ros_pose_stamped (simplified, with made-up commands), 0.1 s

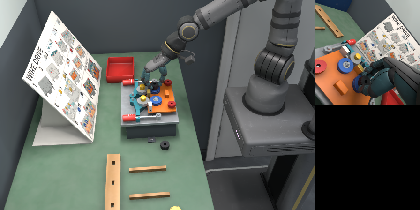R 447 -13 939, -1 -1 -100, 99 11 -1, 20, tips 11 23 104, 21 54 105, 5 58 105. Base. Camera 507 832 1583, -6 -75 -66, -100 8 0
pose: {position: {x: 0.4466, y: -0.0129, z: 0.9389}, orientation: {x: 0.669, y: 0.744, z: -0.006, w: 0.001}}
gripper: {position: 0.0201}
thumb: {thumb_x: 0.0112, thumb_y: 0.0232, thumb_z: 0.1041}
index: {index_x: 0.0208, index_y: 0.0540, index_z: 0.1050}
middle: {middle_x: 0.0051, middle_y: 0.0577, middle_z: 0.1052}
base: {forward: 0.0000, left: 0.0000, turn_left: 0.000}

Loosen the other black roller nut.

pose: {position: {x: 0.4484, y: -0.0151, z: 0.9404}, orientation: {x: 0.495, y: 0.869, z: 0.000, w: 0.001}}
gripper: {position: 0.0051}
thumb: {thumb_x: 0.0117, thumb_y: 0.0425, thumb_z: 0.0979}
index: {index_x: 0.0188, index_y: 0.0470, index_z: 0.1024}
middle: {middle_x: 0.0050, middle_y: 0.0451, middle_z: 0.1010}
